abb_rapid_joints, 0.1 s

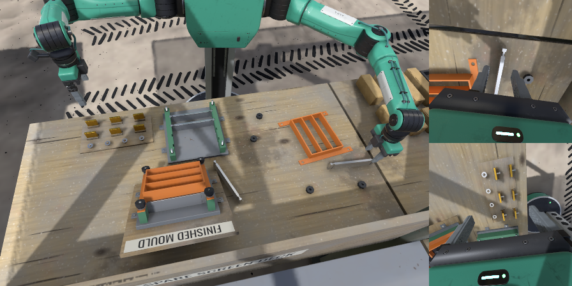R joints 108 72 -89 95 -83 108 -76, 538 -495 278, 0 0 -100, -98 -18 0, 110. L joints 86 56 -89 60 89 -87 -80, 684 565 86, 0 0 -100, 99 11 0, 44. Torso joints 609. Base. Camera 1188 -58 953, -54 2 -84, 1 100 1
T_ROB_R: MoveAbsJ [108.3,71.9,-89.0,95.4,-82.5,107.6,-75.9], vmax, fine, tool0;
T_ROB_R: g_MoveTo 110.0;
T_ROB_L: MoveAbsJ [86.4,56.0,-88.7,60.2,88.8,-87.3,-79.7], vmax, fine, tool0;
T_ROB_L: g_MoveTo 43.7;
Set_torso [608.6];
Set_base [0.0,0.0,0.0];

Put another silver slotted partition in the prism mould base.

T_ROB_L: MoveAbsJ [86.2,55.8,-88.7,60.2,88.8,-87.2,-79.4], vmax, fine, tool0;
T_ROB_L: g_MoveTo 20.7;
Set_base [-0.1,0.0,0.0];
